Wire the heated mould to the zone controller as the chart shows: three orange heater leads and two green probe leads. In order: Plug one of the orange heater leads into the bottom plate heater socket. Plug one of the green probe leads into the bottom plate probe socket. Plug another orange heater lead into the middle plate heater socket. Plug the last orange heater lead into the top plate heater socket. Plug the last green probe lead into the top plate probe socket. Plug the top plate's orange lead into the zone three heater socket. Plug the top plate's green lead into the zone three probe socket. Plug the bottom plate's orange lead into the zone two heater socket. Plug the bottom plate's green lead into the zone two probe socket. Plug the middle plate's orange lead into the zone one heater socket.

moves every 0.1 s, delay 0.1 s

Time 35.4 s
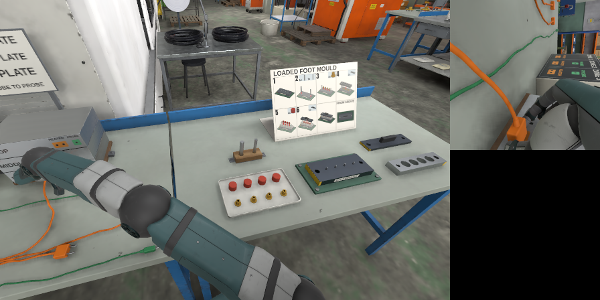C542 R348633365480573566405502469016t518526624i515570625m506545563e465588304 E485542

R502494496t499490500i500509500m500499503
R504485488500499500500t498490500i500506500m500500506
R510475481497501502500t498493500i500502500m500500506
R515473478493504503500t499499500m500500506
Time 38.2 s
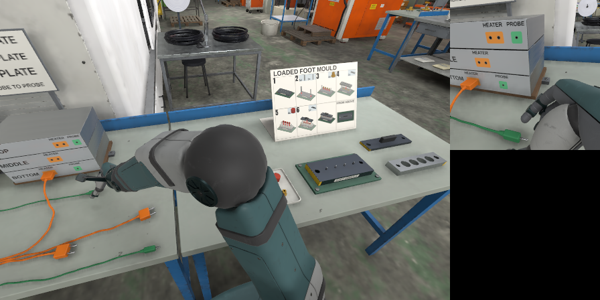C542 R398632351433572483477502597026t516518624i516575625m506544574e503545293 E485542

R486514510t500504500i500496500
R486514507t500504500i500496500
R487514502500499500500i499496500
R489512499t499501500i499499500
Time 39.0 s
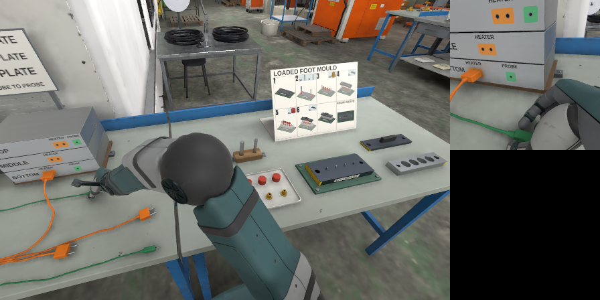C542 R389641354433572482475502597011t515529624i516565625m506544574e493552298 E485542

Rt501511497i501489497
Rt499490502i498510502m500500502
Rt499488503i498512503m500500502
Rt500496502i499505502m500500502
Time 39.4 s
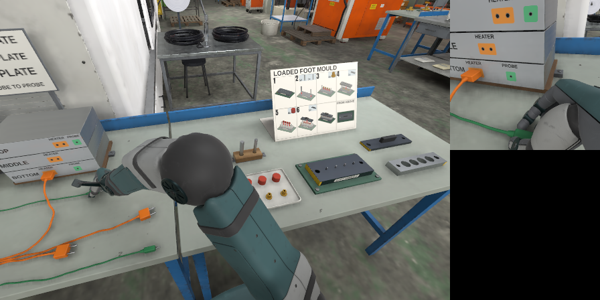C542 R389641354433572481475502597007t516531623i516562624m506543573e493552298 E485542

Rt500504500i500498500m500500498
Ri500495499m500500497
Rt500505499i500495499m500500497
R500501500m500500497
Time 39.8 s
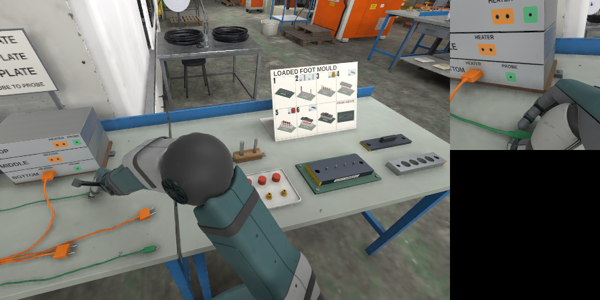C542 R389641354433572482475502597006t516532624i516562625m506544571e493552298 E485542

hold
Rm500500498
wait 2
Rt499496501i499505501m500500502
Rt499488501i499511501m500501503
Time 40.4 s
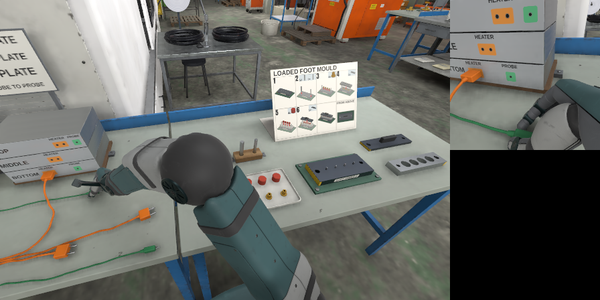C542 R389641354433572482475502597004t516533624i516561625m506544568e493552298 E485542

Rt499485501i499515501m500501504
Rt499486500i499514500m500500502
Rt500490500i500512500m500500502
Rt500493499i500509500m500499502
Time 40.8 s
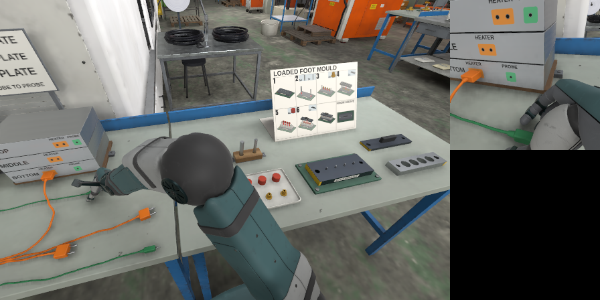C542 R389641354433572482475502597025t515518624i515573625m507544572e493552298 E485542

R500501500500500500500t500498500
Rt500502500i499504500
Ri499504500
R502498499t500505500i499497500
R511490497t500507499i500493500m500500497
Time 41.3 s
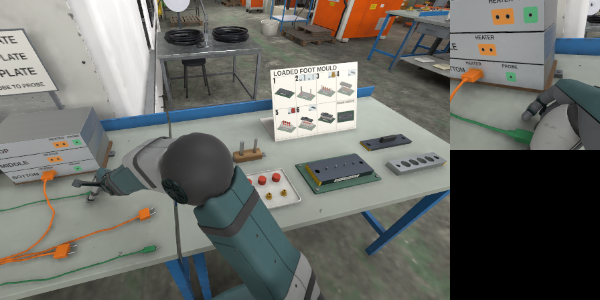C542 R389641354433572482475502597030t515516624i516579625m507543574e493552298 E485542

R519480494500501500500
R524475492t500498500i500500501m500500499
R521478493500501500500m500500503
R511487496i500502500
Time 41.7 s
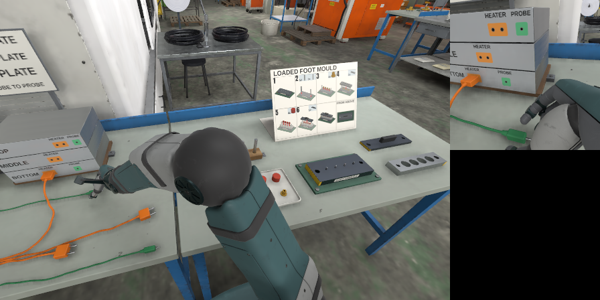C542 R396634352433572483476502597022t515521624i516574625m507543571e500546295 E485542

R503495498
hold
hold
R496504504500500499500t500505500i500495500
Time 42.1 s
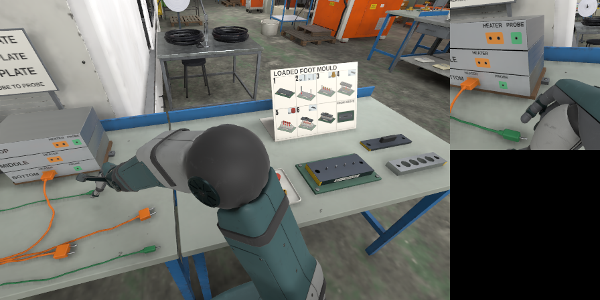C542 R399631350433572483477502597027t515518624i515576625m507543574e504544292 E485542

R491508508500499498500
R486513510500499498500t500505500i500495500
R484514509501499498500t500504500i500495500
R485515506501498499500t500503500
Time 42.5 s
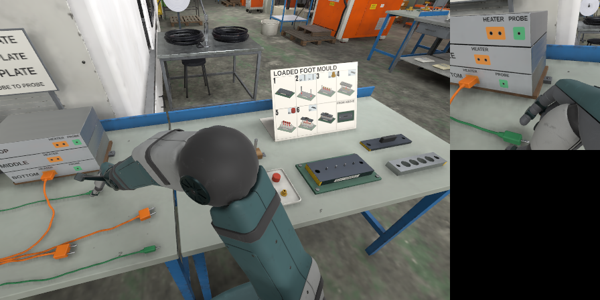C542 R396634353434573482476502597020t515522624i516571625m507543574e500547295 E485542

R488513502t499500500i500499500
R491511499500499500500t500504499i500495499m500500498
R493508498500499500500t500501500i500498500m499500500
R495505499t500504499i500495499m500500498
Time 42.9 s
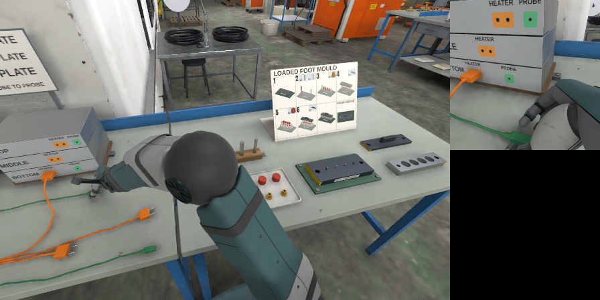C542 R390640354436574481474502597015t515525624i516567625m507543574e494551298 E485542

Rt500500501i500502501m500500501
hold
R501501500i499504501
Rt500505500i500495500
hold
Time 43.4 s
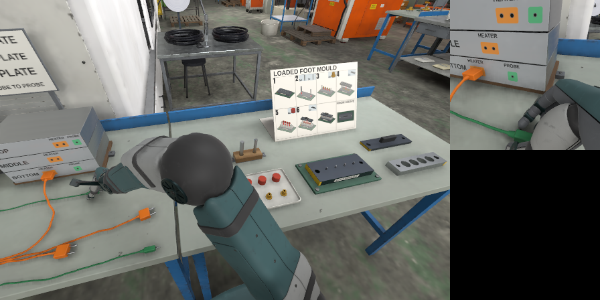C542 R389641354436574481473501596013t516527624i516566626m506543574e493552298 E485542

Rt500505500i500494500
Rt499504500i500494500
Rt499504500i500494500
Rt499505500i500493500
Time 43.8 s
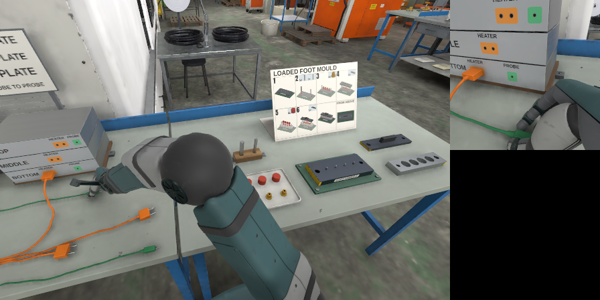C542 R389641354436574481474501596004t516532625i516561626m506543574e493552298 E485542

Rt500502500i500496499
Rt500505498i501493497m500500498
Rt500507497i501492496m500500497
Rt500509497i501490497m500500497
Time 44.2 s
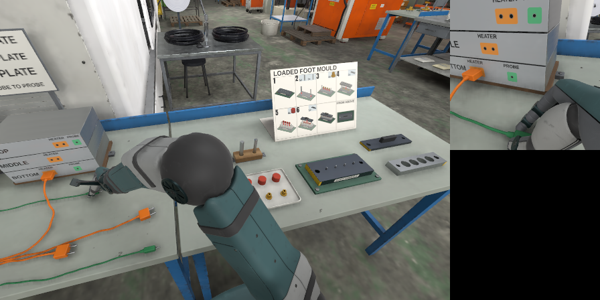C542 R389640354436574481474501596002t516533625i516558626m506543574e493552298 E485542

Ri501491498m500500497
Rm500500497
hold
R500501500500499499500m500500497
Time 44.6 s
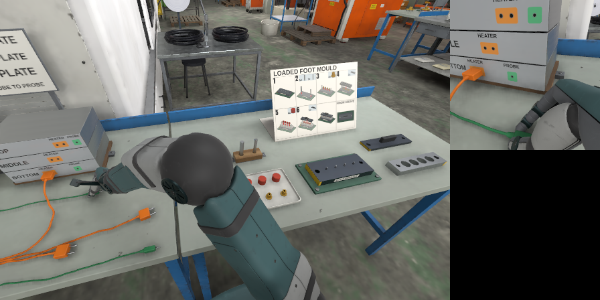C542 R389641354436574481474501596001t515533624i516557626m506544570e493552298 E485542

R499501500502496494500
R498500500503492488500m500500497
R497500500505489484500
R496500500506486483500
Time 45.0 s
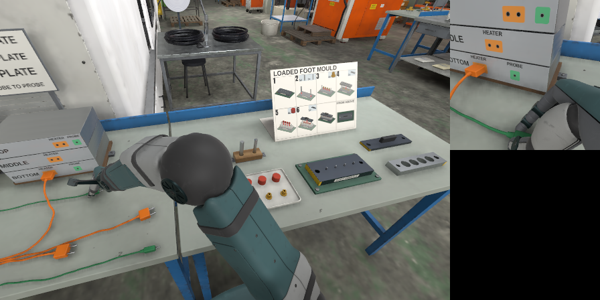C542 R389640354443580480469501595002t515533624i516557626m506544567e493552298 E485542

R496500500508483483500m500501498
R496500500509481482500
R496500499511477482500
R496501498513474483500
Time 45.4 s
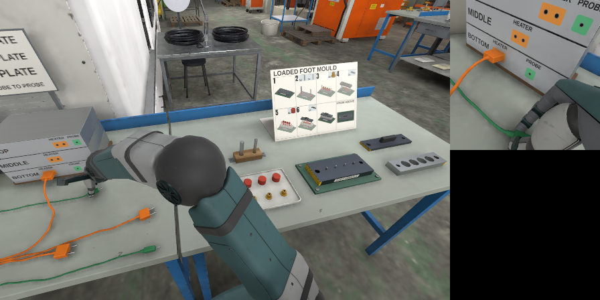C542 R389640354469593480448501586002t515533624i516556626m506545564e490554300 E485542

R496501497515471484500
R496501496517469485500
R497501496519467487500
R498502496520467489500
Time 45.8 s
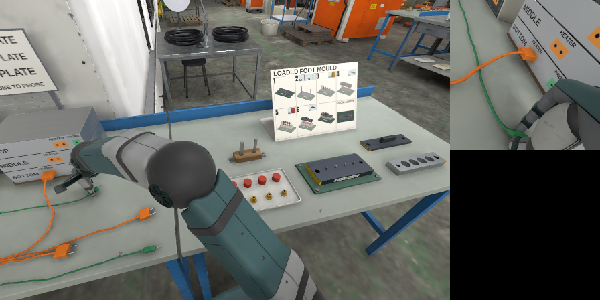C542 R388640354497600494420501559002t515533624i516557626m506545564e487557300 E485542

R499502495521468491500
R500503494522469493500
R501503494522471495500
R501504495522474497500
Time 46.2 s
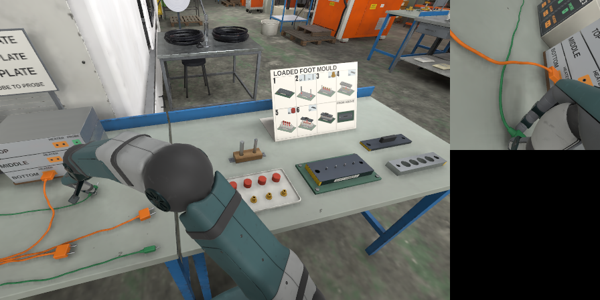C542 R388640353505597524402501519002t515533624i516557626m506545564e486557298 E485542

R502504496521478500500
R502504496521481501500
R502504496520484502500
R502504497518486503500
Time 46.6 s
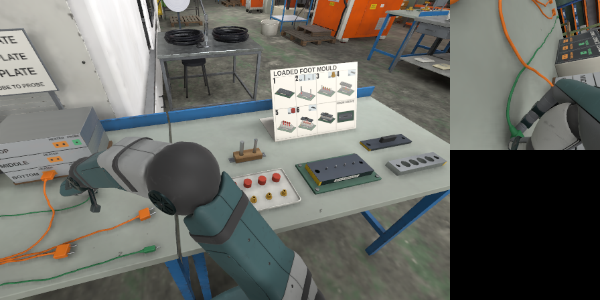C542 R388640353494585553401501487002t515533624i516557626m506545564e489553296 E485542

R502504497517489504500
R502504498515491504500
R501503499509495502500
hold
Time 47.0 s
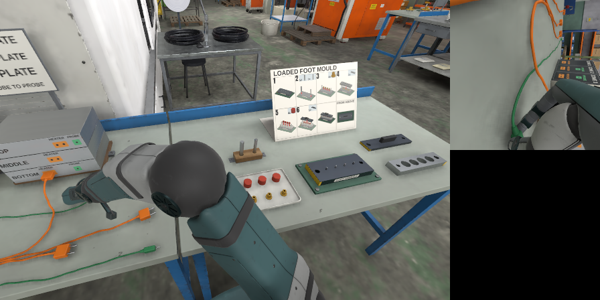C542 R388641352480569569404501471002t515533624i516557626m506545564e491552294 E485542

R500501500
hold
R500501500500500500500t501511497i502490496
Rt502515496i503485495
R500500500i503485494
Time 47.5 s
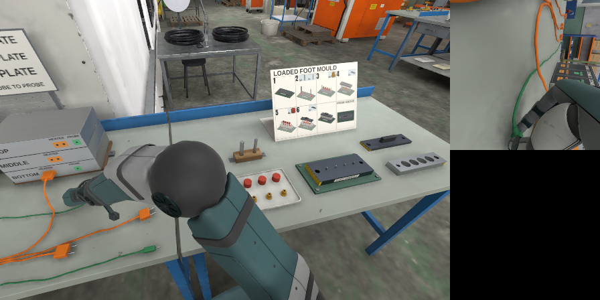C542 R388641352478567571405502469002t515534624i516557626m506545564e491552294 E485542

R499496500m500500499
R497491500i502484494
R496484501t501512496i501487495
R493481502499500498500t501509498i501491497
